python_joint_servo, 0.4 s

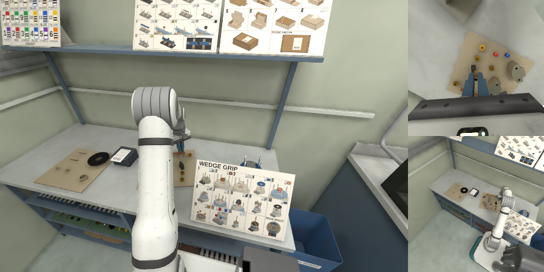R joints 75 34 92 0 55 -30, 213 -557 202, 0 1 -100, 70 71 0, 7. Torso joints 592. Base. Head -77 36. Camera -57 65 780, 18 -79 -58, -98 -22 0
arm.servo_j([1.304, 0.599, 1.597, 0.003, 0.951, -0.531])
arm.gripper.move(0.007)
torso.move(0.592)
base.move(0.000, 0.000, 0.000)
head.move(-1.350, 0.625)

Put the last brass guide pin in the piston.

arm.servo_j([1.519, 0.637, 1.525, 0.000, 0.984, -0.503])
arm.gripper.move(0.000)
